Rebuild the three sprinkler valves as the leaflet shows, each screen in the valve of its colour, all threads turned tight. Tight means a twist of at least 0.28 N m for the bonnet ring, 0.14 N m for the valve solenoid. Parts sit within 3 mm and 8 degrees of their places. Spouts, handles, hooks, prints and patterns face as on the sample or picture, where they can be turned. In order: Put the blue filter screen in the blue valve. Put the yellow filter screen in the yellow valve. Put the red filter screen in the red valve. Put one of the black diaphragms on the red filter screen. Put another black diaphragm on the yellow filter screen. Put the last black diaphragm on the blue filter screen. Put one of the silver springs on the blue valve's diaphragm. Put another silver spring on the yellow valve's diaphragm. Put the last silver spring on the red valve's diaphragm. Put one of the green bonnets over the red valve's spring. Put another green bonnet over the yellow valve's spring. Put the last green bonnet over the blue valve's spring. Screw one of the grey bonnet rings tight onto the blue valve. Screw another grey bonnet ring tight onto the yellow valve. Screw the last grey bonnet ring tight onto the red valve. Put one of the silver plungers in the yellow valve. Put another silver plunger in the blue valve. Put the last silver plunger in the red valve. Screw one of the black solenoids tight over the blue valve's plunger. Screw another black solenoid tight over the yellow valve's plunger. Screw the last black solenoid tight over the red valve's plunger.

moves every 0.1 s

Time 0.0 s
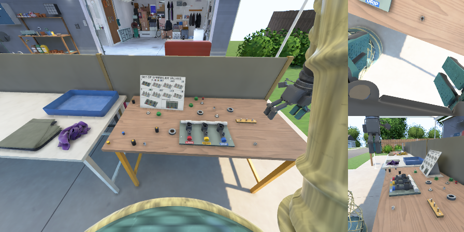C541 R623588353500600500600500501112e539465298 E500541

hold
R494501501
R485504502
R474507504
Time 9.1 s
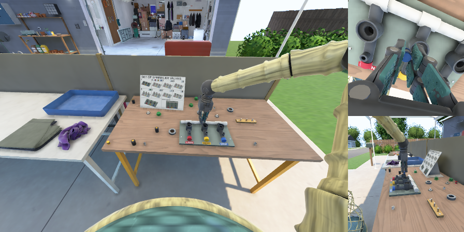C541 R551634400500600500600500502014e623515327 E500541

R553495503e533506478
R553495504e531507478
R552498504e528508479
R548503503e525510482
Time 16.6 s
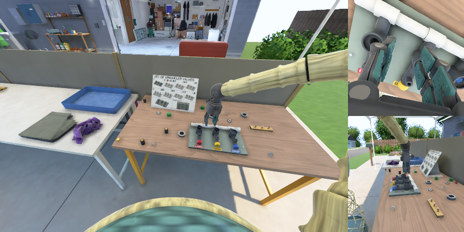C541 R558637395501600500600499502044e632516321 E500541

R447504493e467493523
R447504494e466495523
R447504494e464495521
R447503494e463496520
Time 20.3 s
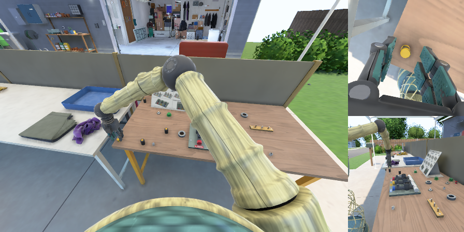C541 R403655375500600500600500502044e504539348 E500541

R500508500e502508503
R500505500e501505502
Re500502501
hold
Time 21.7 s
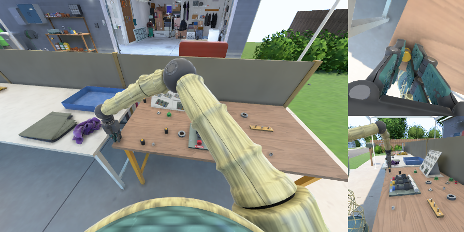C541 R403657375500600500600500502015e505541349 E500541

R509479501500500500496
R522477502
R536480503e534479505
R546485505e542480506
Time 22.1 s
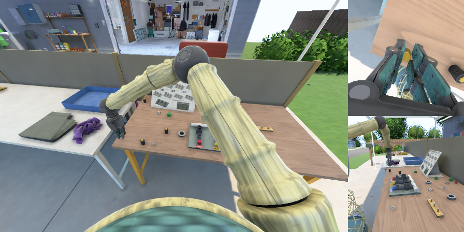C541 R414647376500600501600500502015e514532350 E500541

R550490505e545482506
R551493505e544483504
R552495505e543483502
R552495505e543485501
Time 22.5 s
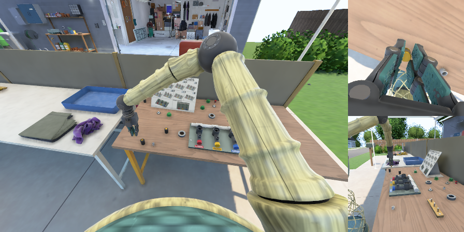C541 R437644378500600500600500502015e533523351 E500541

R552495505e544487500
R552495505e544488498
R552495505e544489497
R551495504e544490496
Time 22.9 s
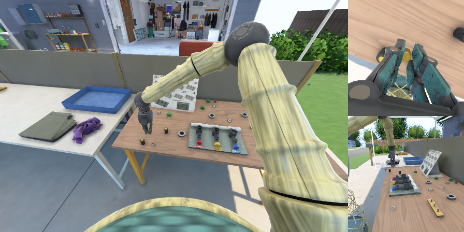C541 R460642381500600500600500502015e553518351 E500541

R552495505e544491494
R552495505e543492492
R551495505e543493491
R551495505e543494490
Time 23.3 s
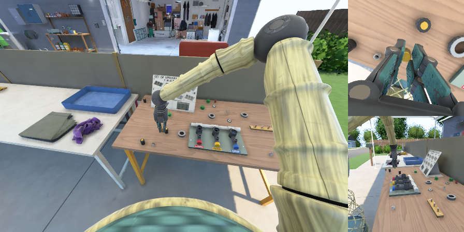C541 R482640383500600500600500502015e573514347 E500541

R551495505e544495488
R551496505e543497487
R551495505e543498486
R552495505e543498484
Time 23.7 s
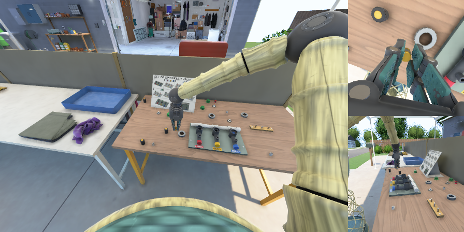C541 R502638385500600500600500502015e592513341 E500541

R551495505e541499483
R551496505e541500481
R551495505e540502480
R551495505e539503479
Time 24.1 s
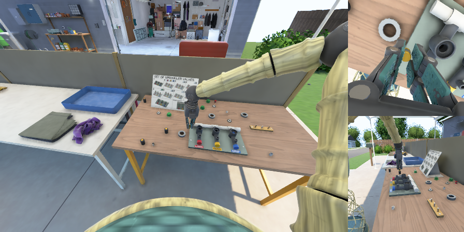C541 R525636387500600500600500502015e611513333 E500541

R551495505e538503478
R552495505e537504477
R551496505e536506477
R551496505e534507477
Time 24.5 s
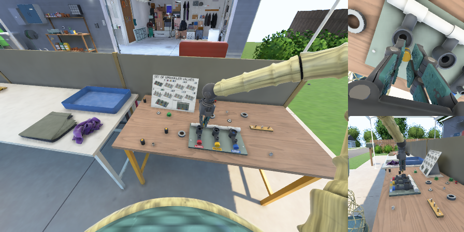C541 R551634390500600500600500502015e628516323 E500541

R550498505e531507477
R548501505e528509479
R541506504e523510484
R531511503
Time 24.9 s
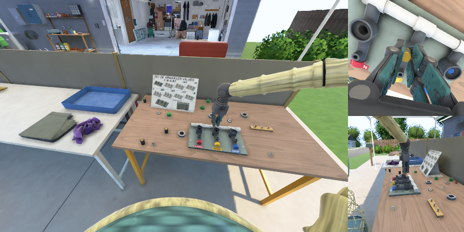C541 R568635392500600500600500502015e641520314 E500541

R518513502
R507510501
R502505500
R500502500500500500500
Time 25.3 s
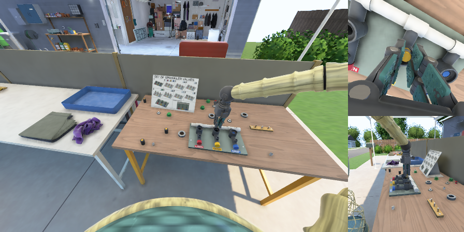C541 R574639392500600500600500502015e643522313 E500541

hold
hold
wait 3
R499499500
hold
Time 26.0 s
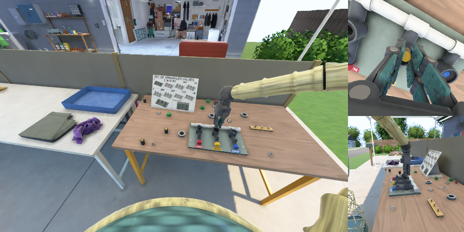C541 R574639392500600500600500501015e643522313 E500541

hold
hold
R500501499
R499502497
R499502495
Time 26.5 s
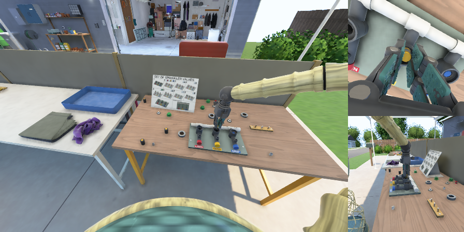C541 R573640391500600500600500502015e643522313 E500541

R500501494
R500501494
R500502495
R500503495
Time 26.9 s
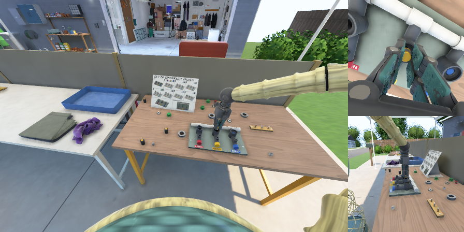C541 R573641389500600500600500502015e643522312 E500541

R500503495
R500503497e502504500
R500505499
R500506500
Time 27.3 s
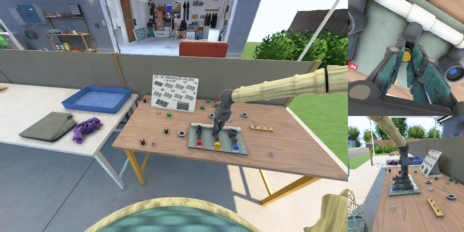C541 R573642388500600500600500502015e644523312 E500541

R500506500
R500505499
R500505499
R500505500
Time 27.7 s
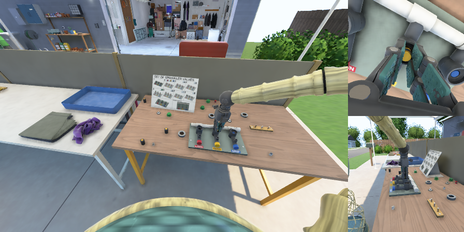C541 R574645388500600500600500501014e644523313 E500541

hold
hold
hold
R499500500500500500510
R499500500
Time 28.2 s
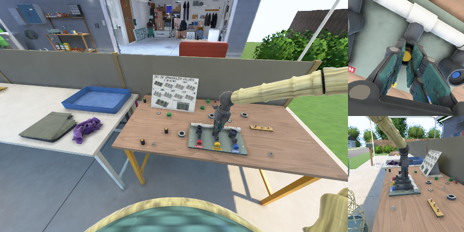C541 R574645388500600500600500501014e644524314 E500541

hold
hold
R500497500
R500490500
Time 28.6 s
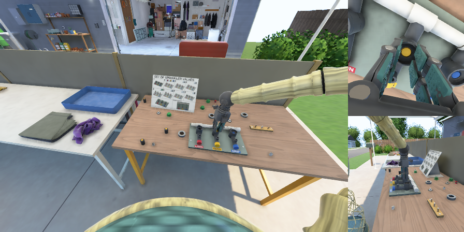C541 R573645388500600500600500501024e643523313 E500541

R500484500e503496493
R500480499e504495492
R500482500e503495493
R499488501
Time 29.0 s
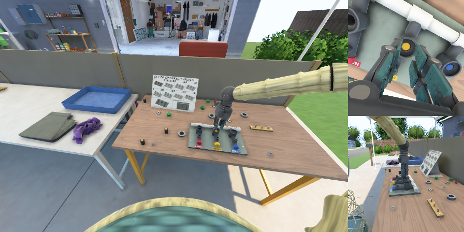C541 R574637388500600500600500502024e645521310 E500541

R499494500
hold
hold
R500500500
hold
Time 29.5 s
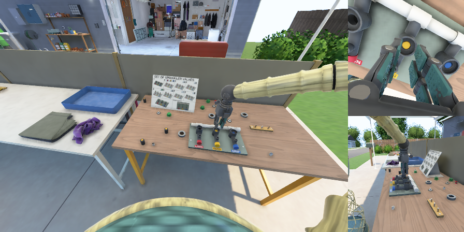C541 R573636388500600500600500502024e645520310 E500541

B503500498
B513500490
B528500480
B541499473
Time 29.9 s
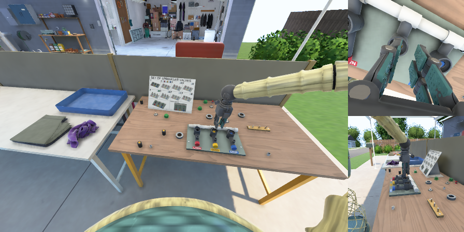C541 R574635388500600500600500501024e645520311 E500541

R501502502 B550499466
B555498463
B554498462
B548499467
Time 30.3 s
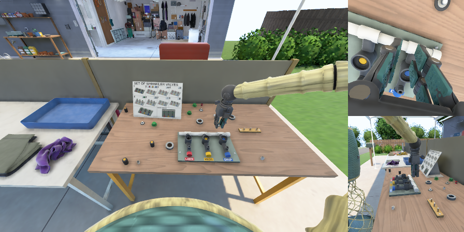C541 R574636388500600500600500501024e645520309 E500541

B537499475
B523500483
R499498498
R498498499
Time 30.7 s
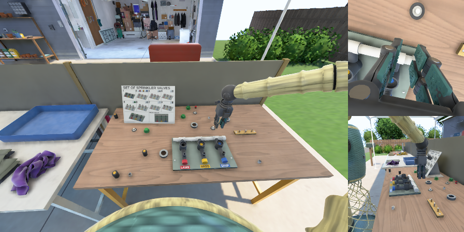C541 R574636388500600500600500501024e645521309 E500541

hold
hold
hold
hold
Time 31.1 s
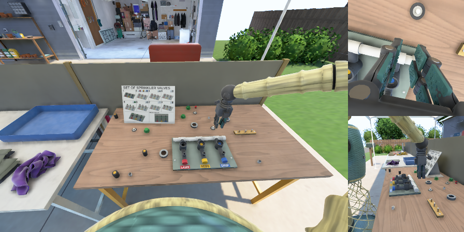C541 R573636388500600500600500502024e645520310 E500541

hold
hold
hold
R498501509500512500506
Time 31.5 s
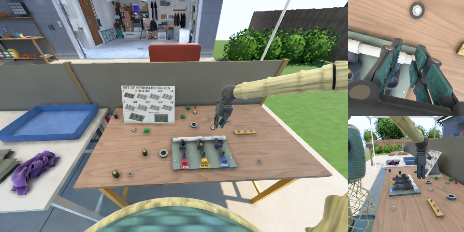C541 R573636388500600500600500501024e645520310 E500541

R495503519500524500500
R492505529500528500500e478497522
R491507537500529500500e474501527
R490508544500529500500e469503531
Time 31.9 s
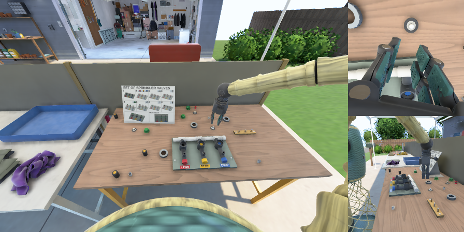C541 R571638400500600500593500463030e636519319 E500541

R488508548500529500500e466505533
R487507550501528499500e465508533
R488507550501528499500e464510532
R489508550501529500500e463512531
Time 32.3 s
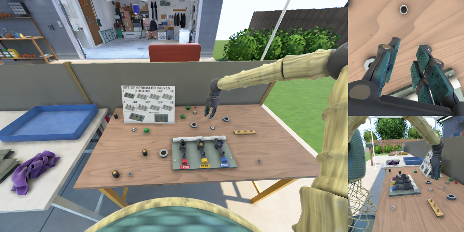C541 R566640419500600499572499431030e620523333 E500541

R488509550501529500500e463514529
R488509550501528500500e462518529
R488508550501528499500e461521528
R489508550501528499500e461525527
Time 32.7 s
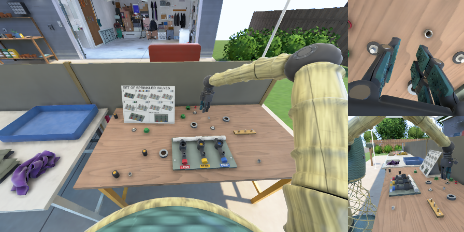C541 R560645443500600499531499405030e603531346 E500541

R488509550502528500500e460529527
R489510549502529500500e459532525
R490510545501529499500e459536523
R492510537501528499500e465534518
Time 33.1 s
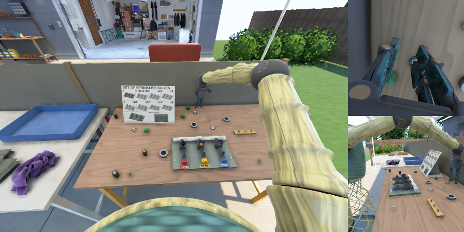C541 R555649464500600499488499401030e585545357 E500541

R494511527501526499500
R497509516501517499500
R499506507
R501499500499500500500
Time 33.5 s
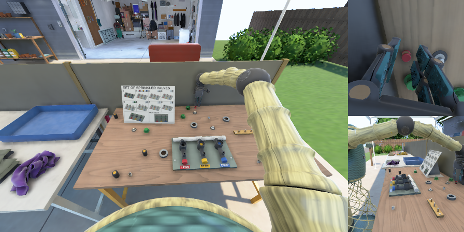C541 R553651471500600501465501406030e578552360 E500541

hold
hold
hold
hold
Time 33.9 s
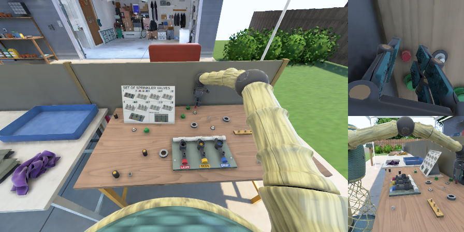C541 R553652471500600500465500406030e577553361 E500541

R497501500501493499500
R495503500502485499500
R494503499502481500500
R494503499502481500500
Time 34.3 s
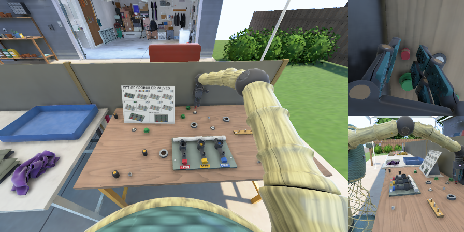C541 R551653471500600502479502402030e578553361 E500541

R495505499503482499500
R496506499503483499500
R498506500502490500500
R500506500
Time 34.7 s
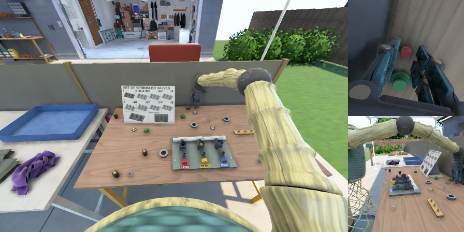C541 R549655471500600506505506400030e579552360 E500541

R501506500
R500505500
hold
hold
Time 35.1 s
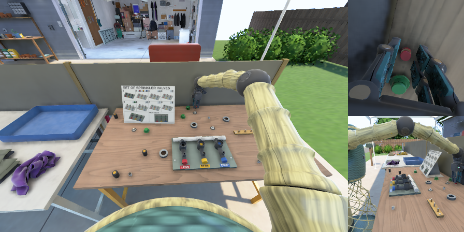C541 R549657471500600506505506400030e579553361 E500541

hold
hold
hold
R501500499
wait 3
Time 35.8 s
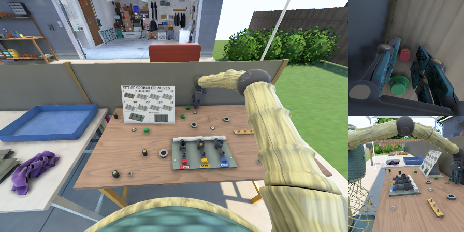C541 R549657471500600506505506400030e579553360 E500541

R500500500500499500484
hold
hold
hold
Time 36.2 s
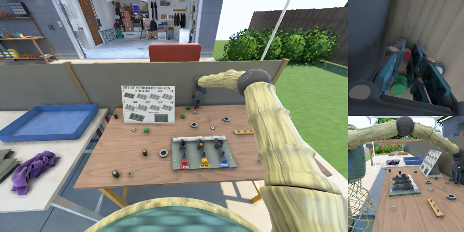C541 R550657471500600506506506400015e579553360 E500541

R500497500e503501500
R500493499
R499488497498500500500
R498483495495500500500
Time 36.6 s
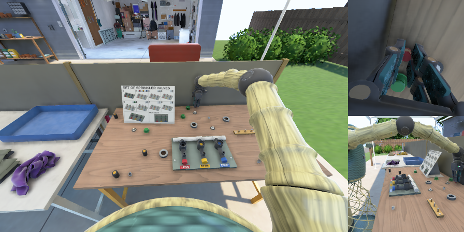C541 R549655470500600505506505400015e580552360 E500541

R496482488494500500500
R493485474
R490488462e519462486
R487489455e520460483
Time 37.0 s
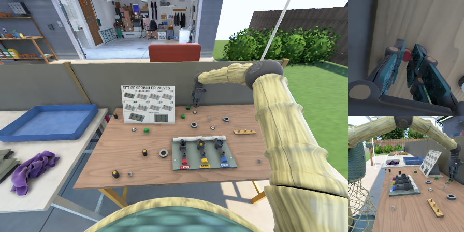C541 R547648460500600500506500400015e584541357 E500541

R486491452e517461482
R486493451e514464482
R486493450e511466482
R486493450e509468482
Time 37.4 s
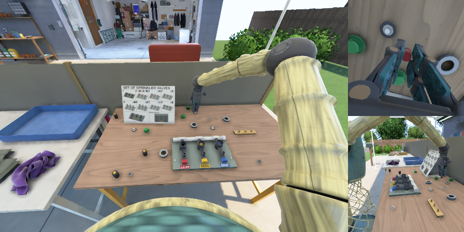C541 R541645439500600500506500400015e590525348 E500541

R486494451e506470483
R486494452e504472483
R486494451e502473483
R486494451e501473483
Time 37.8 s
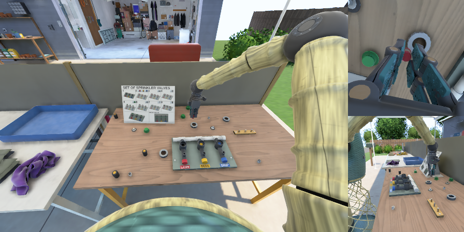C541 R535642417500600500506500400015e592511341 E500541

R486493451e499474483
R486493451e497475483
R486494451e495476483
R486494451e493476484
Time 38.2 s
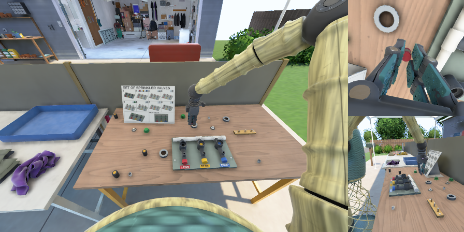C541 R529639396500600500506500400015e590500333 E500541

R485494451e492477484
R485494451e490477483
R486495452e489478483
R487495454e487480485
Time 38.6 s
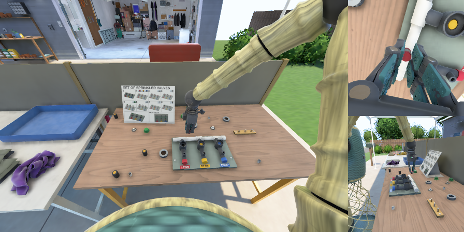C541 R523637375501600500506500400015e585489325 E500541

R488498460e487483488
R491502468e488489492
R494504478
R496505488
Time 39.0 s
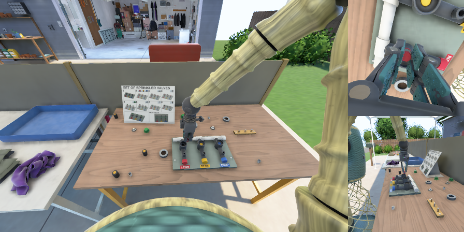C541 R519637360501600500506500400015e579483321 E500541

R498504495
hold
hold
hold
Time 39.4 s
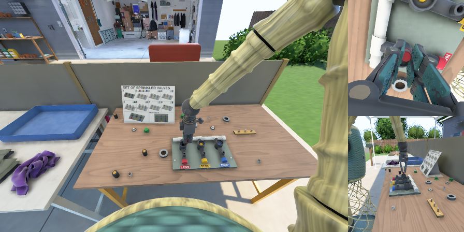C541 R519639359501600500506500400015e578483321 E500541

R499500500500500501495
R496501500
R495502500
R494502500
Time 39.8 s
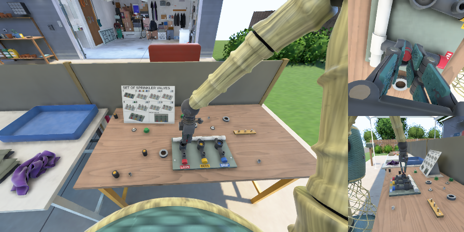C541 R517639359500600500506500400014e577483322 E500541

R494502500
R495503500
R495503500
R495502500
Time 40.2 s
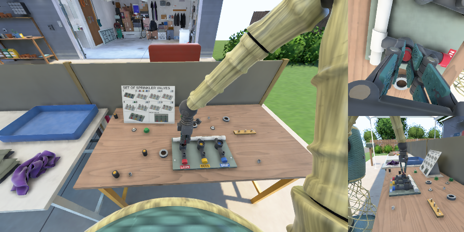C541 R515640359500600500506500400014e574484323 E500541

R495502499
R495503499
R496504500e497502504
R498504501e499503504
